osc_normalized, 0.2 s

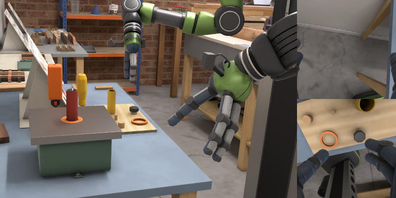R 340 -374 165, 1 0 -100, -48 -88 -1, 54, tips 0 -36 146, 12 35 147, -12 35 146. L 647 243 221, 59 -17 -79, -27 -96 1, 126, tips 0 75 145, 12 -74 147, -12 -74 147. Base. Camera 1111 682 466, -60 -75 -28, -78 62 5

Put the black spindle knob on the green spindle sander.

[-0.102, -0.063, -0.255, 0.000, 0.000, 0.000, 0.15, 0.000, 0.000, 0.000, 0.000, 0.000, 0.000, 0.000, 0.000, 0.000, 0.000, 0.000, 0.000, 0.000, 0.000, 0.000, -1.00, 0.000, 0.000, 0.000, 0.000, 0.000, 0.000, 0.000, 0.000, 0.000, 0.000, 0.000, 0.000]
